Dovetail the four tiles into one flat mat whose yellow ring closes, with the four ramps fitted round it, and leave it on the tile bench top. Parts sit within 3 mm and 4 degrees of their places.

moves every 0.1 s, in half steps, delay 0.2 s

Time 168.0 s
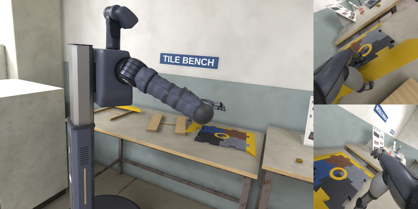C515 R585594551541587528591458497096t515464606i522630607m504630608r488631604l469625583e551566457 L577624594512598484409518538050t514486624i521421625m504421625r488420622l472414609e475562636

L498518502
hold
hold
hold
hold
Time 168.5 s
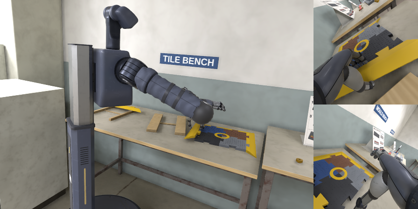C515 R585594551541587528591458498096t515464606i522630607m504630608r488631604l469625583e551566457 L577631594513598484409518537050t514486624i521421625m504421625r488420621l472415609e475567632

hold
L498502502501500504500
L498506502499500506500
L500508502
L500508500500500502500
L500506498
L497502496
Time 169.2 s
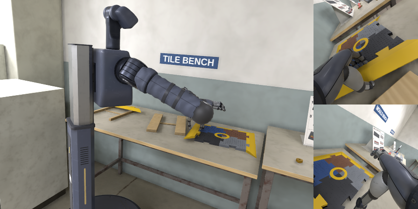C515 R585594551541587528591458498096t515464606i522630607m504630608r488631604l469625583e551566457 L577633595510598483409516537050t514486624i521421625m504421625r488420621l472415609e476568632

L497502494
hold
hold
L500502500
L502504502t502477496i499511499m500506499l500501500
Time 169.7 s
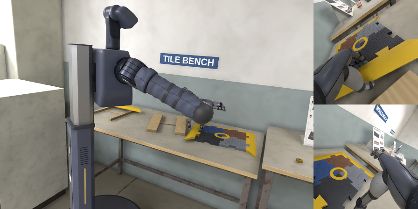C515 R585594551541587528591458498096t515464606i522630607m504630608r488631604l469625583e551566457 L576634595510598484408516537050t514486625i521421625m504421625r488420621l472415609e476568631

hold
hold
L500506500
hold
hold
hold
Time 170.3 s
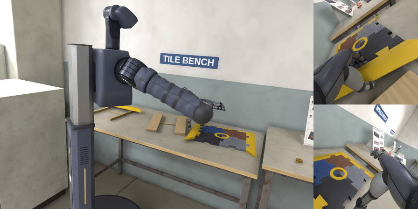C515 R585594551541587528591458498096t515464606i522630607m504630608r488631604l469625583e551566457 L577634595510598484409516537050t515487625i521421625m504421625r488421621l472417609e476568631

L500500500
L500494502
L500492502
L500490502500500500500
L500488500
L500486500
L500484500
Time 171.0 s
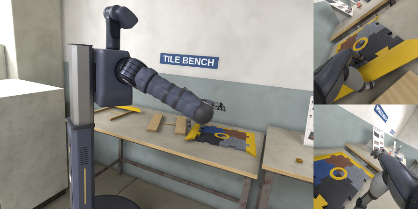C515 R585594551541587528591458498096t515464606i522630607m504630608r488631604l469625583e551566457 L577633595510598484409515537050t515486625i520421625m504421625r488421621l472417609e476568631

L500484500
L500490500
hold
hold
hold
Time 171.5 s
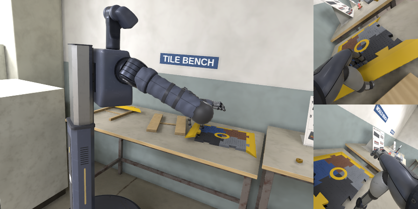C515 R585594551541587528591458498096t515464606i522630607m504630608r488631604l469625583e551566457 L577630595510598484409515537050t515486625i520421625m504421625r488421621l472417609e476566632

L499508496500502500500
L497518494498504500500
L497518494
L500510498e502502498
L500506500e504498499
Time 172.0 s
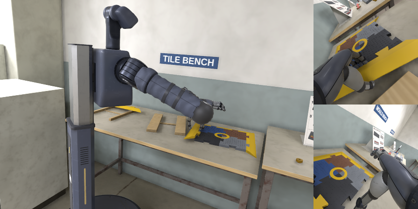C515 R585594551541587528591458498096t515464606i522630607m504630608r488631604l469625583e551566457 L576633594509598483409515539050t515486625i520421625m504421625r488421621l472417609e476568631

L501502504
L503502506t500477496i501512499r500502500l500501500
hold
hold
L500504500
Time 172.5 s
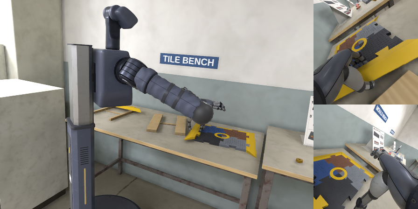C515 R585594551541587528591458498096t515464606i522630607m504630608r488631604l469625583e552566457 L577634594510598483409516539050t516486625i521421626m504421625r488421621l472417609e477568631

L500506498
L497506496
L498506498
L500506500
hold
L500508500
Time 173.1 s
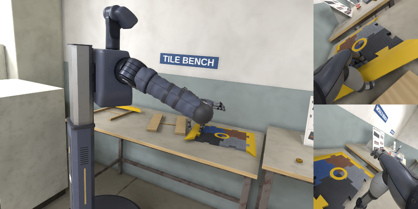C515 R585594551541587528591458498096t515464606i522630607m504630608r488631604l469625583e552566457 L577634594510598483409516539050t515486625i522421626m504421625r488421621l472418609e477569631

hold
hold
L500500500
L500494500
L500492500
L500490500
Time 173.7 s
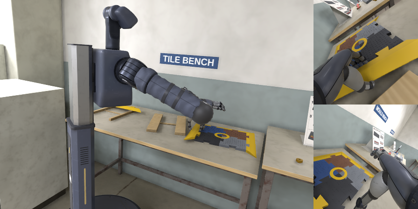C515 R585594551541587528591458498096t515464606i522630607m504630608r488631604l469625583e552566457 L577634594510598483409516539050t515486625i522421626m504421625r488421621l472418609e477569630

L500488500
L500486500
L500484500
L500484500
hold
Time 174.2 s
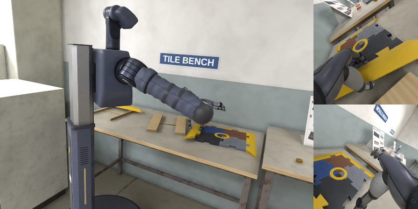C515 R585594551541587528591458498096t515464606i522630607m504630608r488631604l469625583e552566457 L577631594509598483409515539050t515486625i522421626m504421625r488420621l472418609e477567631

hold
hold
hold
L498506500504498497500
L496512503507498495500
L496512503
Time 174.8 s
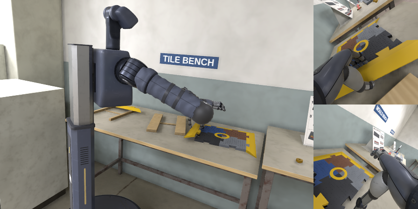C515 R585594551541587528591458498096t515464606i522630607m504630608r488631604l469625583e552566457 L577630594510598483409515539050t515486625i522421626m504421625r488420621l472418609e477566632

L498508500
L500506498
L500504498
L499502496
L499500496
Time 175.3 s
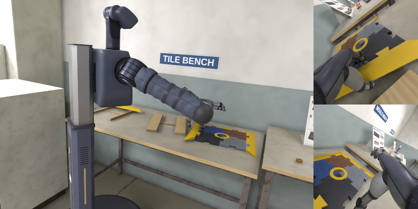C515 R585594551541587528591458498096t515464606i522630607m504630608r488631604l469625583e552566457 L577633595512598486409516539050t515486625i522421626m504421625r488420621l472418609e476567632

L500500498498500500500
L500502500
L500504500496500503500
L502504500
L502504502
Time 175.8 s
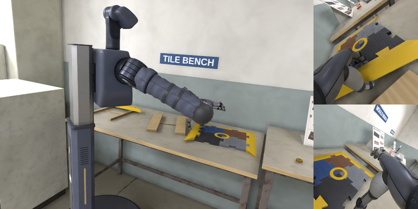C515 R585594551541587528591458498096t515464606i522630607m504630608r488631604l469625583e552566457 L577634594511598485409516538050t515486625i522421626m504421625r488420621l472418609e476568631

L502506502498500500500
L500506500
L500506498498500502500
L500508500498500502500
hold
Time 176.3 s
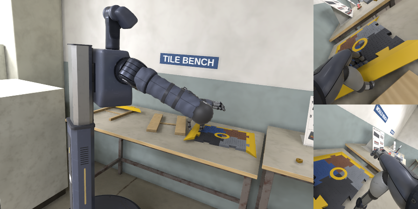C515 R585594551541587528591458498096t515464606i522630607m504630608r488631604l469625583e552566457 L577634594511598483409517538050t515487625i522422626m504421625r488421621l472418609e476569631

hold
L500500500
L500494500
L500492500
L500490500
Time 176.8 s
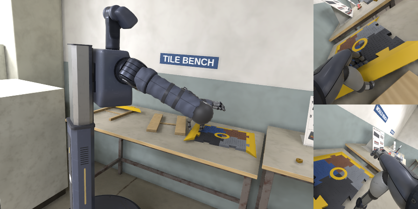C515 R585594551541587528591458498096t515464606i522630607m504630608r488631604l469625583e552566457 L577634594510598482409517538050t515487625i522422626m504421625r488421621l472418609e476569631

L500488500
L498488500
L500486500
L500484500e503484508
hold
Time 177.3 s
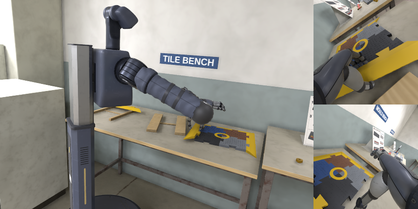C515 R585594551541587528591458498096t515464606i522630607m504630608r488631604l469625583e552566457 L577632594510598482409516538050t515487625i522421626m504421625r488420621l472418609e476568631

Lt502477496i498511498r500502500l500501500
hold
hold
L498504500494500503500
L498510500489500506500
